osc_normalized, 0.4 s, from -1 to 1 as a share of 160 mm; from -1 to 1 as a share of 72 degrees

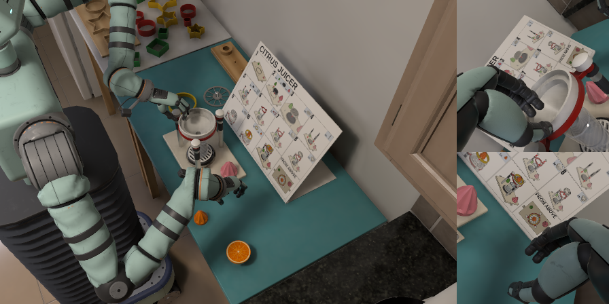R 389 -321 931, 0 1 -100, 99 10 0, 37, tips 13 14 105, 18 64 105, 4 64 105. L 371 -48 999, 27 -15 -95, -83 47 -31, 16, tips 13 -25 104, 18 -54 105, 4 -54 105. Base. Camera 93 -875 1999, 28 52 -81, 88 -48 -1

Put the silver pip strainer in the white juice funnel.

[0.000, 0.000, 0.000, 0.000, 0.000, 0.000, 0.08, 0.000, 0.000, 0.000, 0.000, 0.000, 0.000, 0.000, 0.000, 0.000, 0.321, 0.270, 0.085, 0.020, 0.051, 0.094, 0.41, 0.000, 0.000, 0.000, 0.000, -0.009, 0.000, 0.000, 0.000, 0.000, 0.000, 0.000, 0.000]
